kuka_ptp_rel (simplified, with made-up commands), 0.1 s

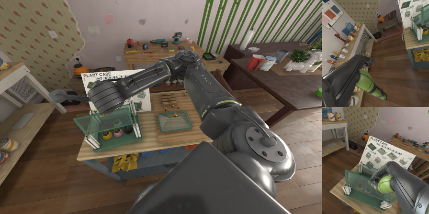R joints 94 30 -87 126 50 -94 124, 455 -32 276, 19 32 -93, 92 -40 5, 0, tips 15 42 123, 23 54 125, 6 53 125, -10 43 56, -22 42 51. L joints 69 124 -49 132 105 -63 15, 279 426 344, 0 0 -100, -100 0 0, 96, tips 15 12 123, 21 -106 124, 4 -106 125, -13 -107 122, -28 -104 102. Torso joints 457. Base. Head -39 48. Camera 83 -47 625, 53 -42 -74, -63 -78 0

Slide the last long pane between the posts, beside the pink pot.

R: PTP_REL {A1 -0.05, A2 -0.02, A3 -0.04, A4 0.11, A5 -0.06, A6 -0.06, A7 0.11}
